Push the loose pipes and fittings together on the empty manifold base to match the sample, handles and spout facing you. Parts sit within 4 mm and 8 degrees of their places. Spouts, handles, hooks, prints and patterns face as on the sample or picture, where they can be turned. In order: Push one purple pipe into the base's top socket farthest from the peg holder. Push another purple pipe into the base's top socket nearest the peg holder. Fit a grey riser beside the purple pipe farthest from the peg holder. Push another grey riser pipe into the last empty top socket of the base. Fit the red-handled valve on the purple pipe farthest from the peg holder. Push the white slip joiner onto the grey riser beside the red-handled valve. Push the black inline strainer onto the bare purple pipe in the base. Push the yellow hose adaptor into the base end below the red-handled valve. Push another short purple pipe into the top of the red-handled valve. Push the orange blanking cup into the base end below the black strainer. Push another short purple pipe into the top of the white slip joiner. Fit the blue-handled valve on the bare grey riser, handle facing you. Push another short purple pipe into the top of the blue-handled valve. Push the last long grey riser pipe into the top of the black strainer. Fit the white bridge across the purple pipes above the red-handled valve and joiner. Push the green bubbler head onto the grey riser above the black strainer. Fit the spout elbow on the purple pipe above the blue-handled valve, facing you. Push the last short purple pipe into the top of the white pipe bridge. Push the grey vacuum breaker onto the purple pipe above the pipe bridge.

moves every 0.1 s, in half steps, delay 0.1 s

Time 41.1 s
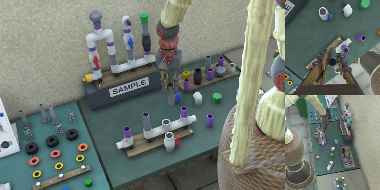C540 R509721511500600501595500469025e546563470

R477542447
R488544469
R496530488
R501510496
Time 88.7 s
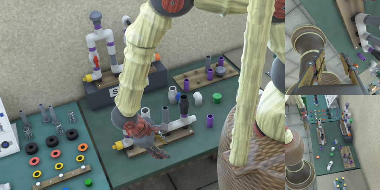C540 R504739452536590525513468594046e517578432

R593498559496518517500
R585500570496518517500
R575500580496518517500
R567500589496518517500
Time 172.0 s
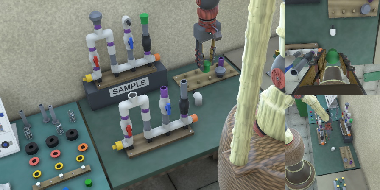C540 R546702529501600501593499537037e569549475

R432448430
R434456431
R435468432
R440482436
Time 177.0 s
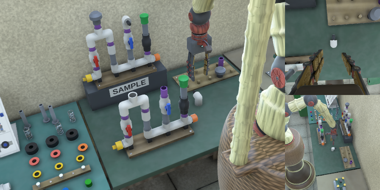C540 R543731545500600499594500535055e561573499

R503578502
R501572498
R501562498503502500500
R502548497
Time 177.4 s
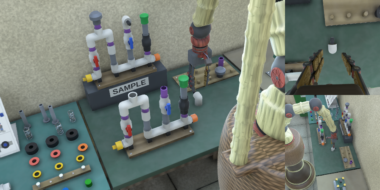C540 R543747546500600499594500534055e559584506

R502526497
R501508498
hold
hold
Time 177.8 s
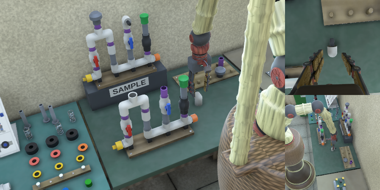C540 R544752546500600500594500533055e558587507

R501512498
R501528498
R501542498
R500544500500500500486
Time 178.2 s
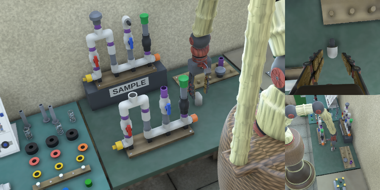C540 R544757546500600500594500533055e557591509

R501542498
R501534498
R501518498
R502506497
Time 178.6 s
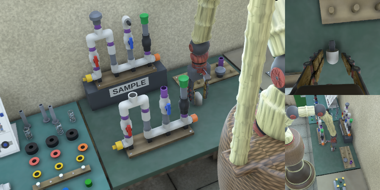C540 R544764546500600499594500533048e556598511

hold
R501498498500500500460
hold
hold
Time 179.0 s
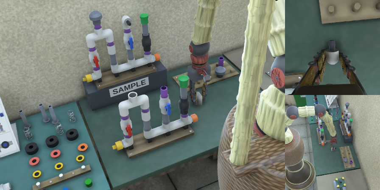C540 R543764546500600499594500533033e556598511

hold
hold
hold
hold
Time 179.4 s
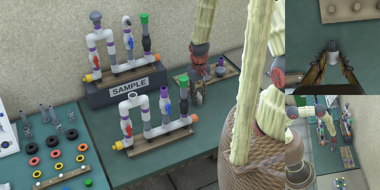C540 R543764546500600499594500533032e556598511

hold
R501482498
R501464498502498501500
R501450498502488501500
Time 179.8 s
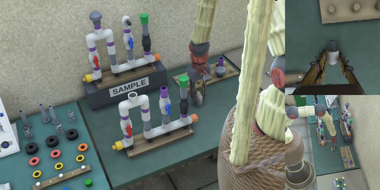C540 R543761546500600500594500534032e557595510

R502448497500478500500
R501448498498468499500
R501450498497462500500
R500450500499460502500
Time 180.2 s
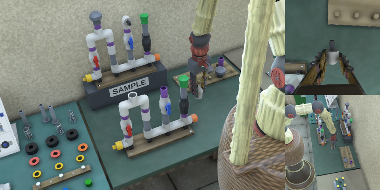C540 R543751546500600500585500552032e558586506

R501450498500460500500
R498450499500460500500
R498450496500460500500
R498450496500462500500
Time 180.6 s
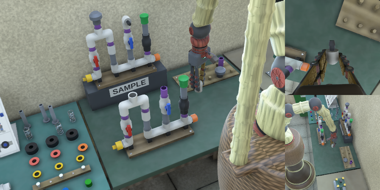C540 R543741546500600500567500574032e560578502

R495450497500462500500
R493452495500462500500
R492452494500460500500
R492452494500460500500
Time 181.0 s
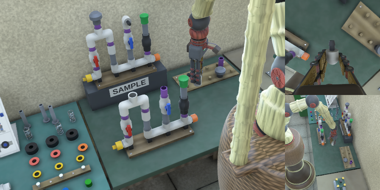C540 R541731545500600500544500590032e560571496

R489452492499460502500
R486454492499460502500
R483454490500462500500
R481456489500462500500
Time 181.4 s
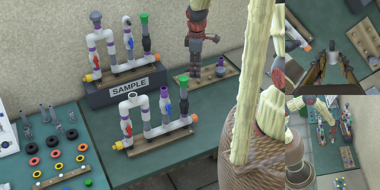C540 R538721544500600500517500598032e561565491

R478458487500460500500
R475462487500460500500
R472464485500460500500
R469468485500462500500
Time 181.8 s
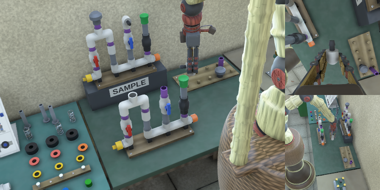C540 R533714541500600500489500599032e559560485

R467470484499462502500
R465474480499460502500
R463474479500460500500
R465476477500460500500
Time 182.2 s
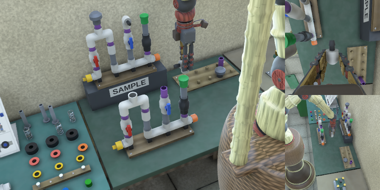C540 R525708538500600500462500592032e557557481

R466476476500462500500
R470476474499462502500
R469476471499460502500
R472476470499460502500
